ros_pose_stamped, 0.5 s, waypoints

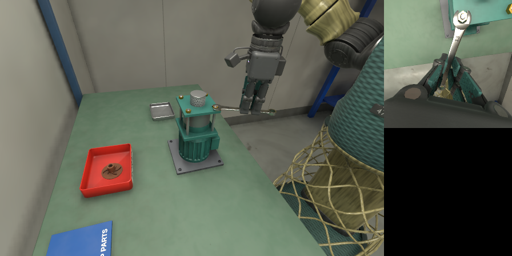R 531 -165 983, -3 0 -100, -56 -83 1, 13. Camera 869 151 1234, -37 -70 -61, -90 43 5
pose: {position: {x: 0.5314, y: -0.1646, z: 0.9831}, orientation: {x: 0.957, y: -0.291, z: -0.014, w: 0.002}}
gripper: {position: 0.0128}

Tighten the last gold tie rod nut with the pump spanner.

pose: {position: {x: 0.5737, y: -0.1283, z: 0.9826}, orientation: {x: 0.825, y: -0.565, z: -0.010, w: -0.004}}
gripper: {position: 0.0000}
